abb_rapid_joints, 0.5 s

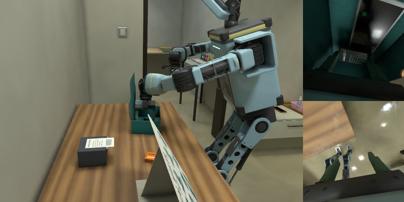R joints 86 62 -80 130 79 -90 67, 342 -258 912, -7 1 -100, 0 -100 -1, 79. L joints 91 18 -96 73 62 -96 -31, 533 190 816, -1 44 -90, -100 -1 0, 77. Torso joints 463. Base. Camera 469 1324 1333, 3 -94 -33, -100 -3 2
T_ROB_R: MoveAbsJ [85.8,62.0,-79.9,130.3,78.7,-90.0,67.2], vmax, fine, tool0;
T_ROB_R: g_MoveTo 78.6;
T_ROB_L: MoveAbsJ [90.6,18.4,-95.8,72.6,62.5,-96.3,-31.2], vmax, fine, tool0;
T_ROB_L: g_MoveTo 77.3;
Set_torso [463.3];
Set_base [0.0,0.0,0.0];

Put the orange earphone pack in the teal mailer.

T_ROB_L: MoveAbsJ [90.7,18.9,-95.4,73.6,62.3,-96.5,-30.7], vmax, fine, tool0;
T_ROB_L: g_MoveTo 89.3;
